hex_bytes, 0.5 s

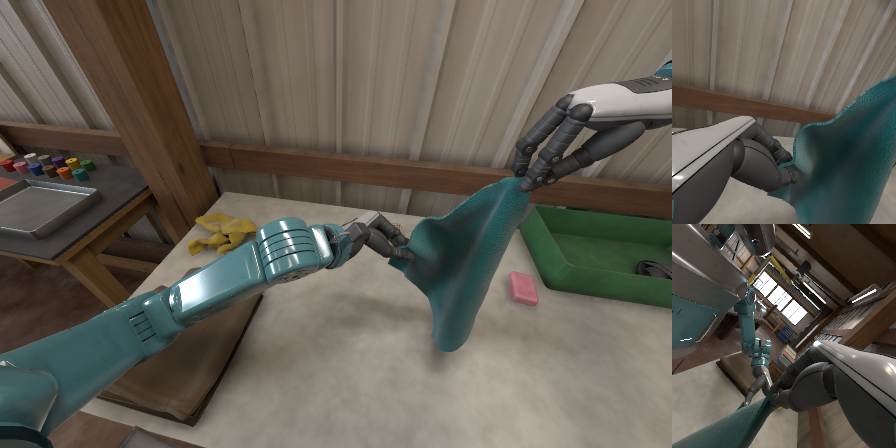R 231 170 267, -43 90 2, -90 -43 5, 0, tips 13 39 125, 22 48 125, 5 44 124. L 123 338 305, 84 53 -10, -12 0 -99, 0, tips 15 -36 125, 22 -49 125, 4 -49 126. Base. Head 18 42. Camera 580, 0 67 74, 100 0 0

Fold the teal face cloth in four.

7E369D88B8177E47F3FFF80080080080080080080080080082E7DF66F76C4D984EFEB800800800800800800800800800800800800800800
